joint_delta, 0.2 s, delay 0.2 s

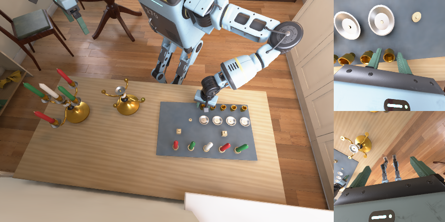R joints 126 21 -71 85 -79 114 -111, 489 -93 405, 0 0 -100, 0 -100 0, 110. L joints 80 102 -94 129 69 -58 53, 247 475 37, 0 2 -100, 35 -94 -1, 43. Torso joints 442. Base. Camera 659 614 837, -29 -31 -91, -69 72 -3

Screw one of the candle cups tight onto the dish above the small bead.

L500501500499503504497474 B500500500
